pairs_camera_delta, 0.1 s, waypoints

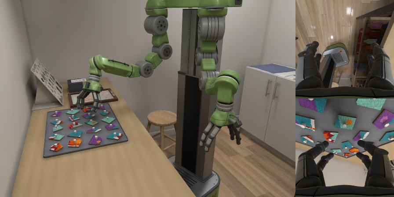R -325 52 1232, -20 97 -10, 90 15 -40, 72, tips 18 -48 147, 18 40 147, -18 40 147, -18 -40 147. L 290 178 916, 1 93 37, -94 13 -31, 126, tips 18 74 147, 18 -74 147, -18 -74 147, -18 74 147. Base. Camera 601, -1 -93 -37

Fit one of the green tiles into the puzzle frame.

R: position x=+0 y=+16 z=+6 rotation rx=-0.4 ry=-1.1 rz=-0.3 grip=-33 thumb thumb_x=+0 thumb_y=+16 thumb_z=+0 index index_x=+0 index_y=-20 index_z=+0 middle middle_x=+0 middle_y=-20 middle_z=+0 ring ring_x=+0 ring_y=+20 ring_z=+0 | L: position x=+0 y=+0 z=+0 | base forward=+0 left=+0 turn_left=+0.0
